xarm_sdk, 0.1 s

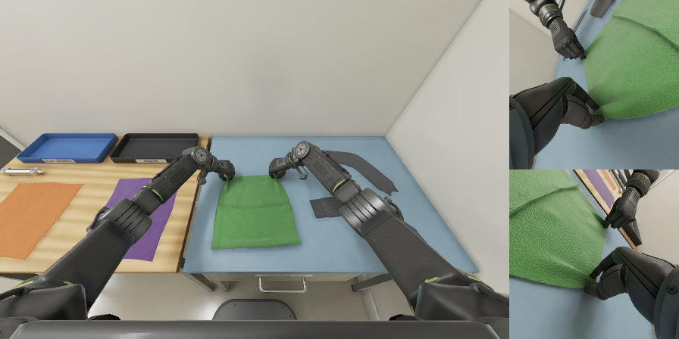R 615 -92 200, 14 -1 -99, 12 99 0, 3, tips 12 27 104, 13 49 105, 5 36 62, -8 34 55, -17 32 50. L 604 115 201, 14 3 -99, -24 97 -1, 2, tips 12 -27 105, 13 -47 106, 5 -37 62, -9 -34 55, -18 -32 50. Base. Head 0 50. Camera 130 0 834, 64 0 -77, 0 -100 0
right.set_servo_cartesian([615.3, -92.4, 200.2, 179.9, 7.8, 173.0])
right.set_gripper_position(31)
right.move_thumb(12.0, 27.2, 104.4)
right.move_index(13.2, 49.2, 105.3)
right.move_middle(5.4, 36.3, 62.2)
right.move_ring(-8.0, 33.9, 55.4)
right.move_little(-17.4, 32.4, 49.8)
left.set_servo_cartesian([604.2, 115.4, 200.9, -179.6, 8.2, -166.1])
left.set_gripper_position(19)
left.move_thumb(12.0, -27.4, 105.1)
left.move_index(13.3, -46.9, 106.3)
left.move_middle(5.4, -36.7, 62.2)
left.move_ring(-8.7, -33.9, 55.4)
left.move_little(-18.2, -32.4, 50.4)
base.move(0.0, 0.0, 0.0)
head.move(0.0, 50.1)

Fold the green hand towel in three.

right.set_servo_cartesian([614.6, -89.3, 197.3, 180.0, 7.7, 173.0])
right.set_gripper_position(0)
right.move_thumb(12.1, 30.5, 103.9)
right.move_index(13.7, 44.8, 105.4)
right.move_middle(5.4, 36.7, 61.9)
right.move_ring(-8.0, 34.0, 55.0)
right.move_little(-17.2, 32.3, 49.8)
left.set_servo_cartesian([604.3, 112.0, 198.0, -179.8, 8.1, -166.2])
left.set_gripper_position(0)
left.move_thumb(12.5, -34.2, 104.1)
left.move_index(14.3, -39.5, 104.3)
left.move_middle(5.3, -36.7, 61.8)
left.move_ring(-8.7, -34.2, 55.4)
left.move_little(-17.9, -32.4, 50.5)
base.move(0.2, 0.0, 0.0)
